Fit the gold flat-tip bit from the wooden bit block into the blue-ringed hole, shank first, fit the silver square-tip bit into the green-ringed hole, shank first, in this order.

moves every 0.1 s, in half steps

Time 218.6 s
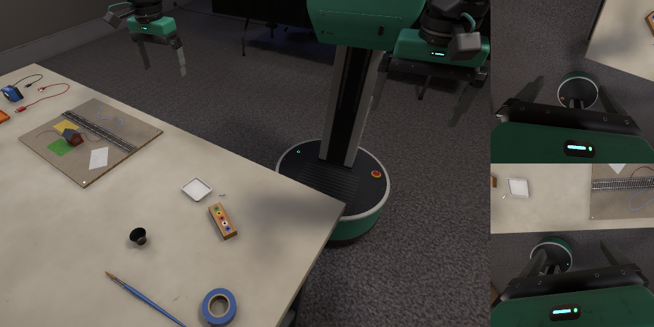C544 R446583430501600501411500546110e436540522 L572574357501600500412501547110e663530368

R501498501500500500460 L501498501
R506502491500500500460
R514510477499500501460
R522522455499500501460
R532532433499500501460
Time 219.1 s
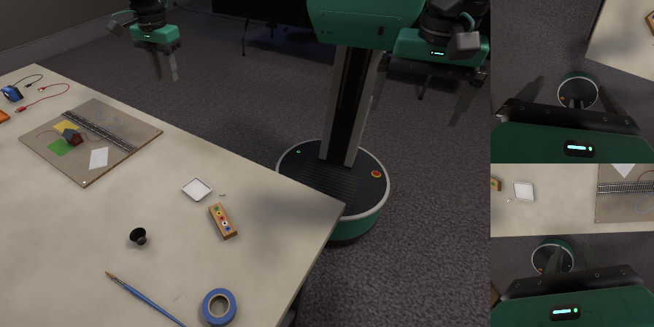C544 R449587423500600500411500546028e437541517 L572574357501600500412501547110e663530368

R537540419496500501473
R542542412
R543544410496500501500
R543544408
R543546408497500503500
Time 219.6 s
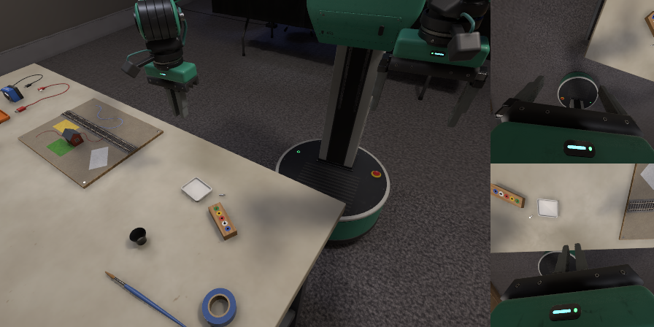C544 R460599399499600498411500546012e441545494 L572574357501600500412501547110e663530368

R543546408494500503500e534514408
R543546410494500503500
R541544409
R540546408496500501500
R540546408494500503500
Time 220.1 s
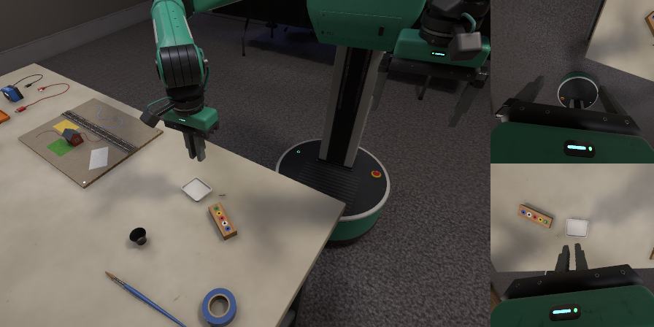C544 R471613373498600495411500547012e452550470 L572574357501600500412501547110e663530368

R540546413494500503500
R536546420
R528546437496502501500
R519546457
R510540479
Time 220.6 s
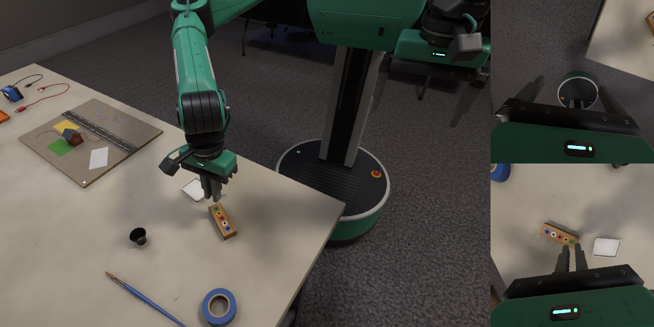C544 R479626356496600493412500547012e467558452 L572574356501600500412501547110e663530368

R503528494
R501516501
R500506503
hold
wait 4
R500496503
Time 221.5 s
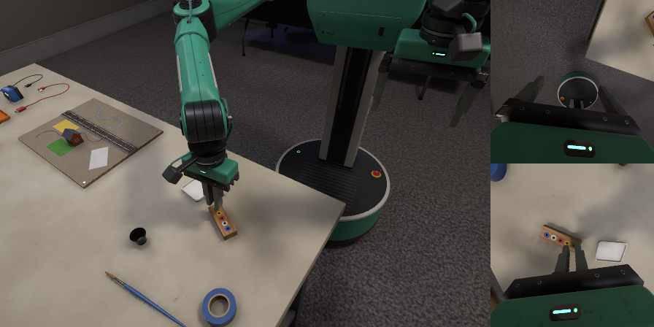C544 R479629355496600493412500547012e469560451 L572574356501600500412501547110e663530368

hold
R501496504
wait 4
R500498503
hold
hold
R497508500
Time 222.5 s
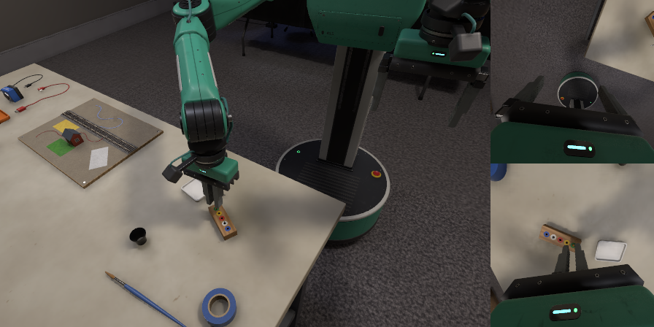C544 R479629356496600493412500547012e468560451 L572574357501600500412501547110e663530368

R496518499
R497522500
R499516501
R499510501
R500506503
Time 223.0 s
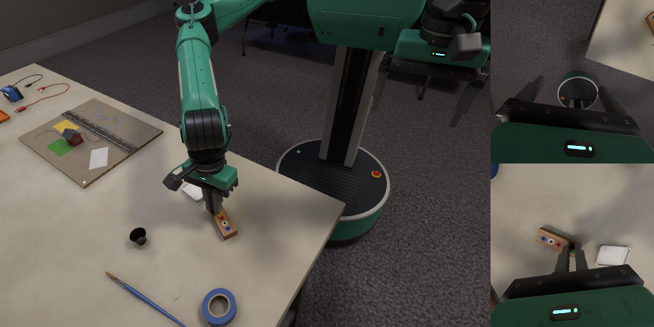C544 R479634355496600493412500547012e470562450 L572574356501600500412501547110e663530368

R500504503
hold
R500498503
R500498503499500501497
hold
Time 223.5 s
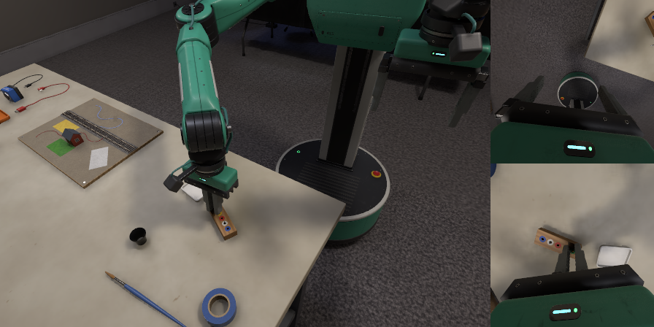C544 R479635355496600492412500547008e470562451 L572574356501600500412501547110e663530368

R500498503500500500497
hold
hold
hold
R500492503500500500497
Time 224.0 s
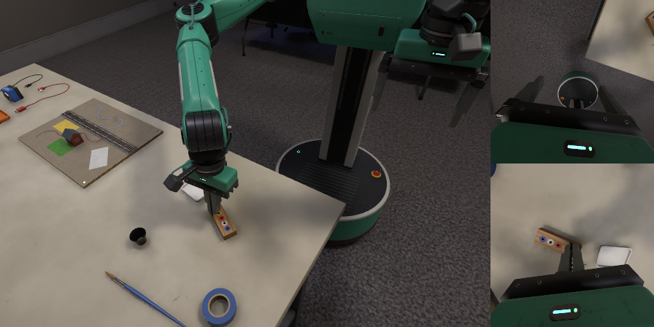C544 R478635355496600492412500547003e470562451 L572574356501600500412501547110e663530368

R500484503
R500478503
R501478501500500500504
R507478493
R514482480
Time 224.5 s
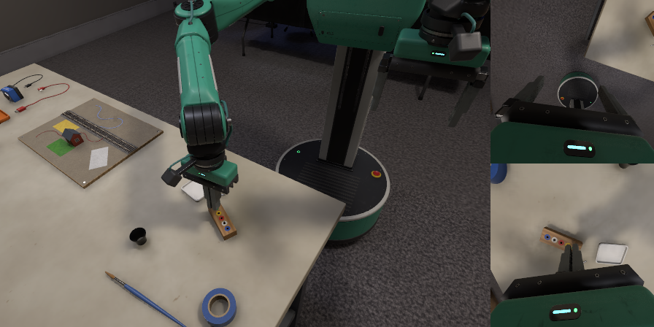C544 R479630354496600493412500547003e470560450 L572574357501600500412501547110e663530368

R522490463
R529496450
R529502450
R524504459
R513508479
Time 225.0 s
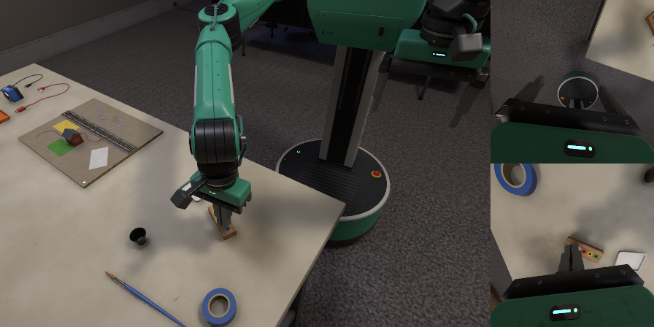C544 R486630341496600493412500547003e485561438 L572574356501600500412500547110e663530368

R504510496
hold
hold
hold
hold
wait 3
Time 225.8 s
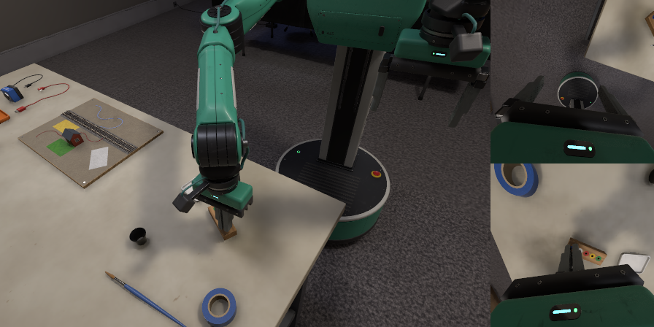C544 R486631341496600493412500547003e487561438 L572574356501600500412500547110e663530368

R500500503
R500502503
R500502503
R499502504
hold
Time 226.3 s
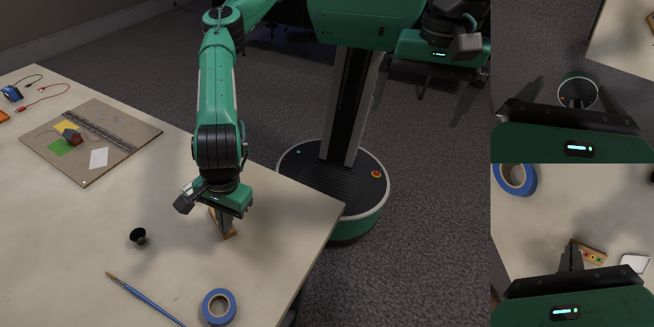C544 R486632341496600493412500547003e488562437 L572574356501600500412500547110e663530368

R499500504
R500500503
hold
R501502504
hold
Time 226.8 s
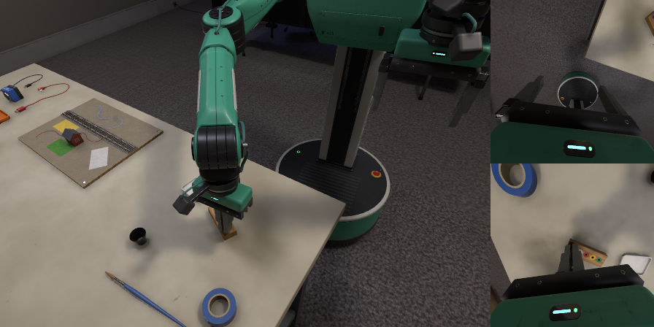C544 R486633341496600493412500547003e488562437 L572574357501600500412500547110e663530368

R500504503
R500502503
hold
hold
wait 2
R499500504
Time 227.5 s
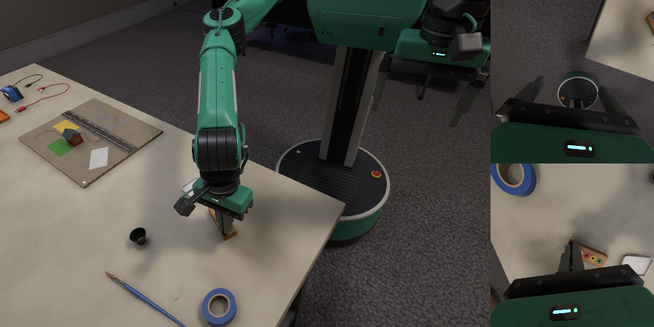C544 R486634341496600493412500547003e488563437 L572574356501600500412500547110e663530368

R499502504
R501502504
R501500504
R501500504
hold
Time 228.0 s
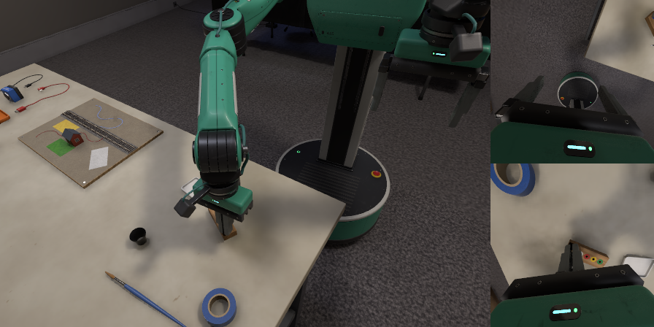C544 R486635341496600493412500547003e489563437 L572574356501600500412500547110e663530368

hold
hold
R500498503500500500510
R500498503500500500509
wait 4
R500492506
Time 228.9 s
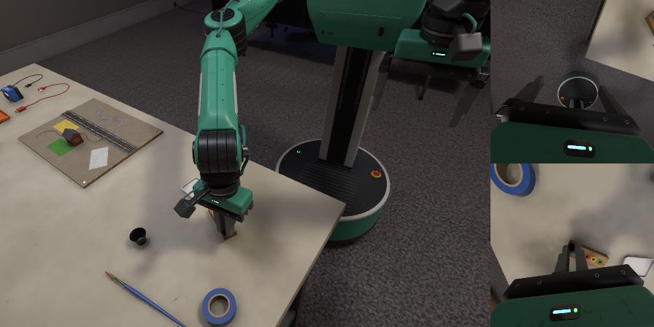C544 R486635341496600493412500547012e489563437 L572574356501600500412500547110e663530368

R500484506
R499474507500502500500
R497470511499506499500 L497500503499500501460
R496472524500520497500 L483506497500500506460
R492476540501538496506 L463512492500498511460
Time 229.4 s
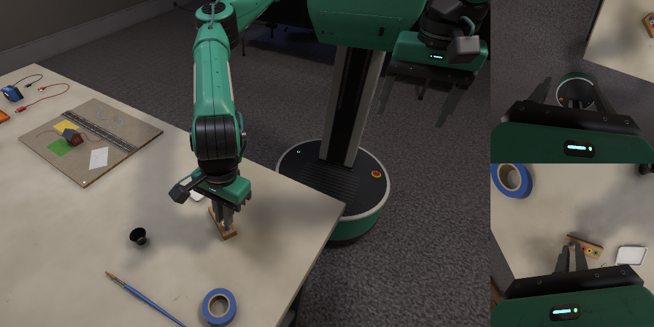C544 R485628344496600493418501557012e484560439 L569575356498600500412498547069e663531367

R488484555503556494500 L438524484500498520460
R485494569501568493500 L419532477499496527460
R484498577503576491500 L405538471500496531477
R484500577504578493500 L399540469500496534500
R487504571504572493500 L398542467499496535500
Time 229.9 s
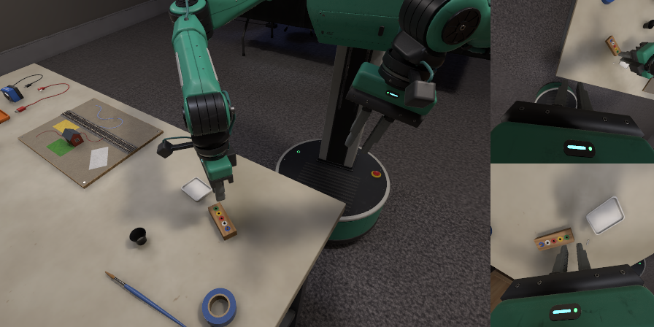C544 R481627362498600498470502595018e466559453 L546585348472596501414474543018e654540365

R488510561504562496500 L399540469499496535500
R492520545503546497500 L404536470499496535500
R496528530503528497500 L412534473499496533500e459544502
R497528514501514499500 L432528478500498525500
R501520504 L456516485500498517500
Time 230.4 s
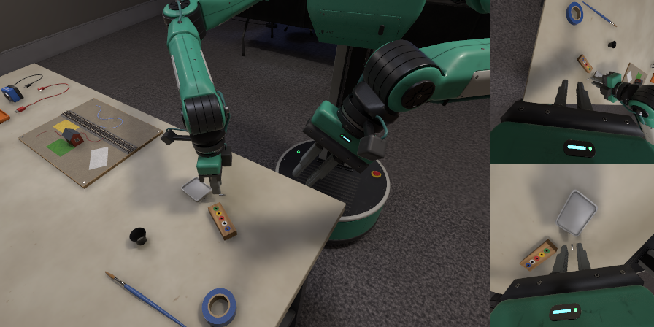C544 R479634371500600500501500600018e460562461 L523594341448585500422452541018e643551365

R503510503 L479508493499498510500
hold
L500498503
hold
hold
hold
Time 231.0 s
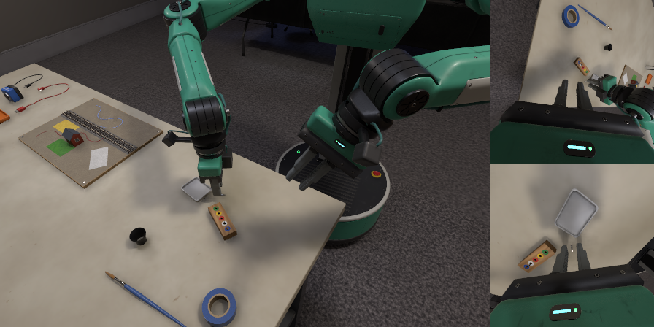C544 R479634371500600500500500600018e460563461 L521595340445584499423450541018e641553365

R501500501 L503496503
R503500500
L501496504
hold
hold
L501498501
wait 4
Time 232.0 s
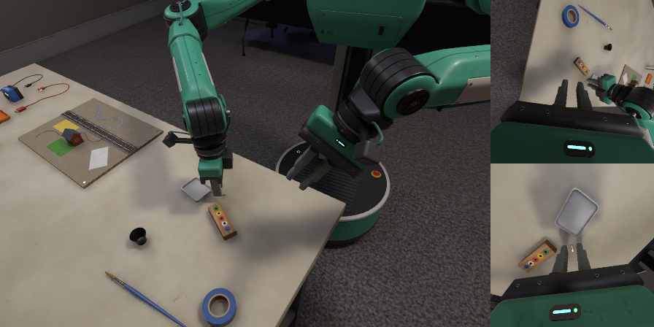C544 R480635370500600500500500600018e460563460 L521595340445584499423450541018e641553365

R499506501500508500494
R499514499500516500500
R500516500500514500500
R499514501
R497510503500502500500
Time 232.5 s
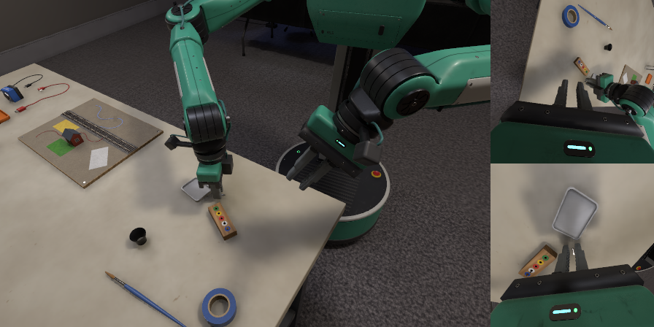C544 R479638370500600500509500600012e461565460 L521595340445584499423450541018e641553365

R497506503
R499504504
R499502504
hold
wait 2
R500502503500500500497
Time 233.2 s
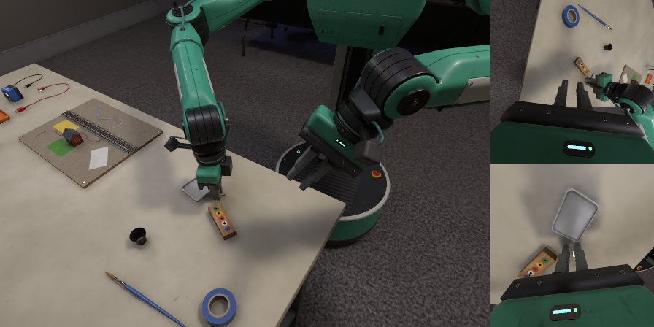C544 R479639370500600500509500600012e461565460 L521595340445584499423450541018e641553365

R500500503
R501500501500500500497
hold
R501500501499500501497
hold
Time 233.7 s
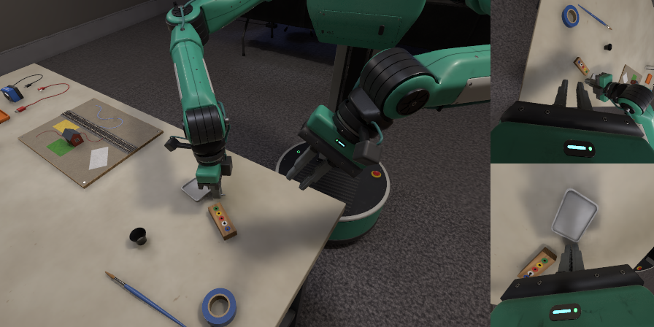C544 R479639370500600500509500600003e461565460 L521595340445584499423450541018e641553365

hold
R501500501500500500504
hold
hold
R501492501
R501482501
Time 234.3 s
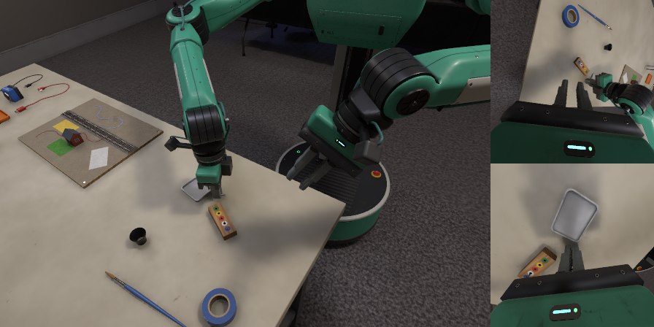C544 R479639370500600500509500600003e461565460 L521595340445584499423450541018e641553365

R500470500499502496500
R501462499496504490500 L499498504
R503462497490508479500 L485502513
R504468496486512469500 L465508522
R503472494483516461500 L440516533
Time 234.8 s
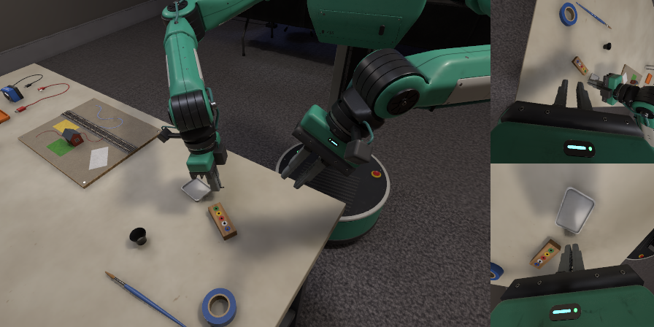C544 R479631369514599493516504599003e457564465 L518596342445584499423450541018e638553366

R503474491480518452500 L420520545
R504474490480518449500 L407524555
R503472489481518448500 L404526555
R504472490484518448500 L410528552
R503472491485516446500 L420528545
